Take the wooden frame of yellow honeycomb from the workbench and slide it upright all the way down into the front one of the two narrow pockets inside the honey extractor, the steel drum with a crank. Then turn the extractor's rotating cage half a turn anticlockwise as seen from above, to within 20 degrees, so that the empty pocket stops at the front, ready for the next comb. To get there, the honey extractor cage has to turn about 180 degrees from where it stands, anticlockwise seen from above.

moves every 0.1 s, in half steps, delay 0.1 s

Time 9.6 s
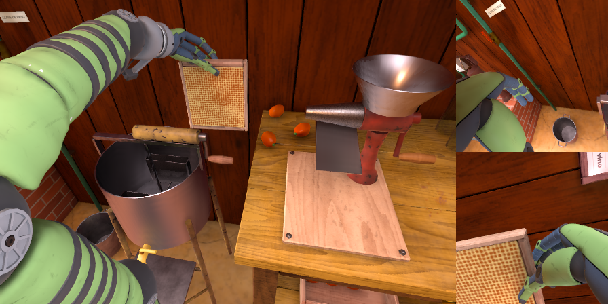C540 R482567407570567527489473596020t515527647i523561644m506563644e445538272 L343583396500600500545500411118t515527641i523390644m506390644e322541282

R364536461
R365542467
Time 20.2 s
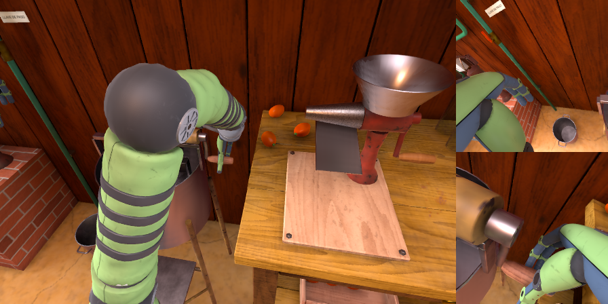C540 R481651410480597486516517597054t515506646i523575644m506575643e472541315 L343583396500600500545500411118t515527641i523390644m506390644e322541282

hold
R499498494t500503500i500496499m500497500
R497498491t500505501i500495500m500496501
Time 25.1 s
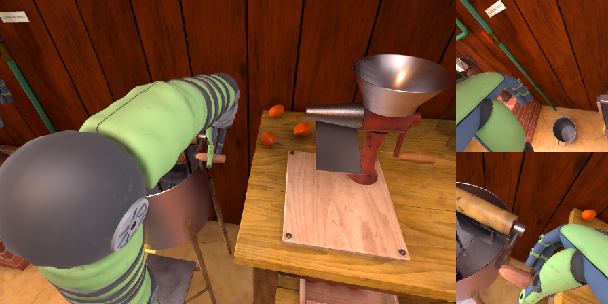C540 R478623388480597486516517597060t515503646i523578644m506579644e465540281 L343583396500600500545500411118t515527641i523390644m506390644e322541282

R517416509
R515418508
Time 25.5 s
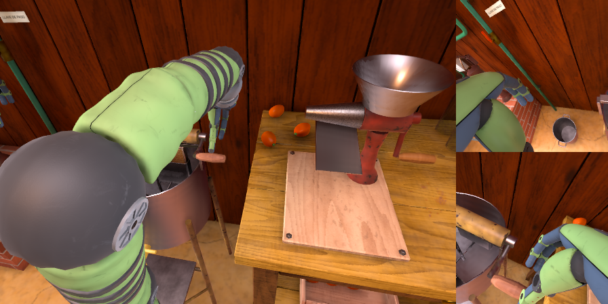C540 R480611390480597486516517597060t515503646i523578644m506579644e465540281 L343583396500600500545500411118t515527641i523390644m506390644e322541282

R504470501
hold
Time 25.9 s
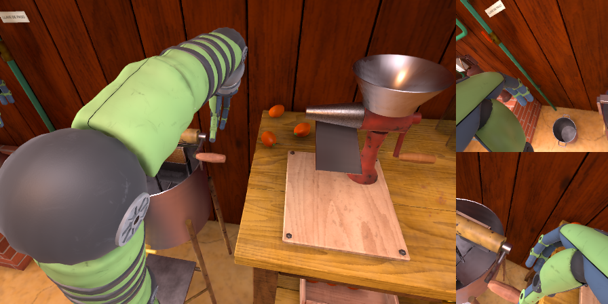C540 R482603391480597486516517597060t515503646i523578644m506579644e465540282 L343583396500600500545500411118t515527641i523390644m506390644e322541282

R500498498
hold
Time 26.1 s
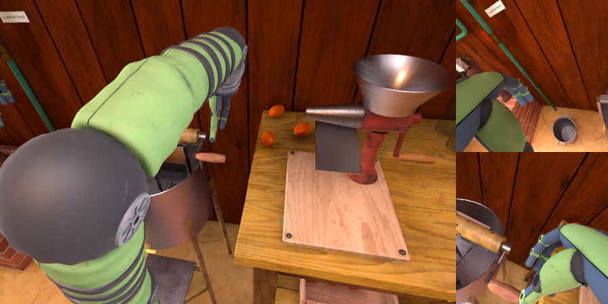C540 R482603391480597486516517597060t515503646i523578644m506579644e465540282 L343583396500600500545500411118t515527641i523390644m506390644e322541282

hold
hold
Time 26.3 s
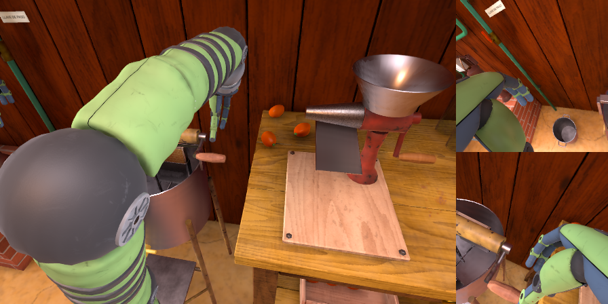C540 R482603391480597486516517597060t515503646i523578644m506579644e465540282 L343583396500600500545500411118t515527641i523390644m506390644e322541282

hold
hold
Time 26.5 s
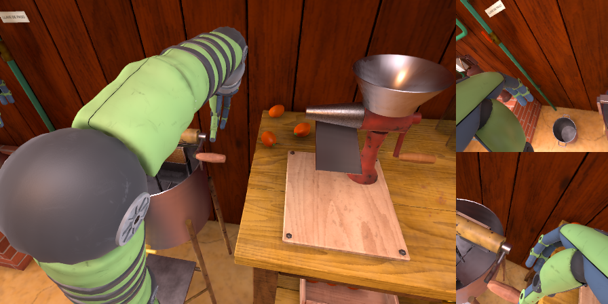C540 R482603391480597486516517597060t515503646i523578644m506579644e465540282 L343583396500600500545500411118t515527641i523390644m506390644e322541282

hold
hold
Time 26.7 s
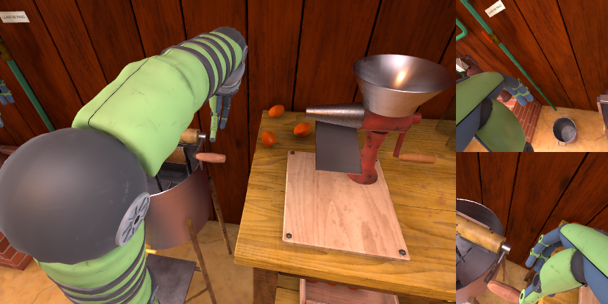C540 R482603391480597486516517597060t515503646i523578644m506579644e465540282 L343583396500600500545500411118t515527641i523390644m506390644e322541282

done
